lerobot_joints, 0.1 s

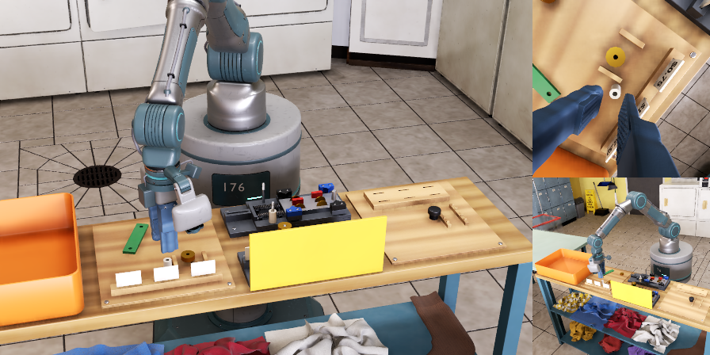R joints 16 41 83 0 57 51, 638 -172 874, -1 0 -100, 92 40 -1, 23. Torso joints 93. Base. Camera 1927 -116 1725, -87 9 -48, 10 99 0
{"j1.pos": 15.8, "j2.pos": 41.0, "j3.pos": 82.6, "j4.pos": 0.1, "j5.pos": 56.7, "j6.pos": 50.5, "grip.pos": 26, "t1.pos": 92.6, "forward.pos": 0.0, "left.pos": 0.0, "turn_left.pos": 0.0}

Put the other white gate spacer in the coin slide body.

{"j1.pos": 15.8, "j2.pos": 41.5, "j3.pos": 83.4, "j4.pos": -0.1, "j5.pos": 54.9, "j6.pos": 50.5, "grip.pos": 26, "t1.pos": 92.6, "forward.pos": -0.1, "left.pos": 0.2, "turn_left.pos": 0.0}
